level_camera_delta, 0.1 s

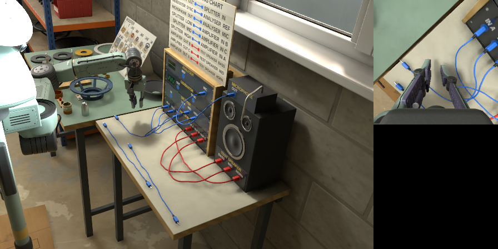R -171 853 1548, 5 98 21, 98 -1 -20, 21. Base. Camera 954, 4 52 85, 100 -7 0

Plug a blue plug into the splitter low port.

R478506500499481500500 B500500500
